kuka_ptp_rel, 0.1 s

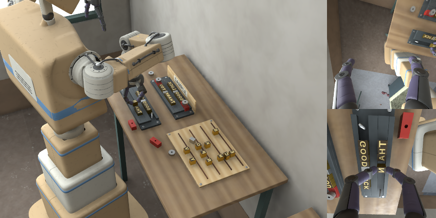R joints 87 -6 -111 90 -69 -4 21, 311 -37 43, 0 0 -100, -97 26 0, 17, tips 0 -17 146, 0 16 147. L joints 136 40 -123 118 -74 29 -109, 347 300 275, 0 0 -100, 0 -100 0, 126, tips 0 75 146, 0 -74 147. Torso joints 547. Base. Camera -433 -1168 1239, 46 57 -68, 78 -63 0

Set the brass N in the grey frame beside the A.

R: PTP_REL {A1 -0.03, A2 0.18, A3 -0.03, A4 0.17, A5 0.03, A6 -0.09, A7 -0.03}
R: GRIP(1.8)
